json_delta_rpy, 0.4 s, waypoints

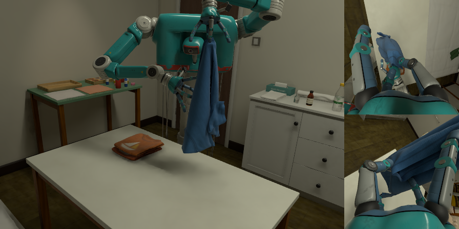R 409 -33 334, 43 82 -38, 89 -46 1, 48, tips 0 -31 123, 93 0 112, 0 30 123, -90 0 114. L 475 9 579, 42 1 -91, 91 1 42, 0, tips 0 -4 121, 76 0 122, 0 -11 127, -76 0 122. Base. Camera 1598 -180 655, -94 4 -33, 3 100 3

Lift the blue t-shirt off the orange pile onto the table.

{"right": {"position": {"x": 1.6, "y": 9.2, "z": -3.6}, "rotation": {"roll": 0.0, "pitch": -0.1, "yaw": 0.4}, "thumb": {"thumb_x": 0.0, "thumb_y": -0.1, "thumb_z": 0.0}, "index": {"index_x": 2.7, "index_y": 0.0, "index_z": -2.5}, "middle": {"middle_x": 0.0, "middle_y": 0.2, "middle_z": -0.4}, "ring": {"ring_x": -4.3, "ring_y": 0.0, "ring_z": -3.8}}, "left": {"position": {"x": -0.3, "y": -0.5, "z": 0.1}, "rotation": {"roll": -0.7, "pitch": -0.1, "yaw": -0.1}, "thumb": {"thumb_x": 0.0, "thumb_y": -19.9, "thumb_z": -15.7}, "index": {"index_x": 0.5, "index_y": 0.0, "index_z": -0.8}, "middle": {"middle_x": 0.0, "middle_y": 40.0, "middle_z": -32.8}, "ring": {"ring_x": -0.1, "ring_y": 0.0, "ring_z": 0.0}}, "base": {"forward": -0.1, "left": 0.0, "turn_left": 0.0}}
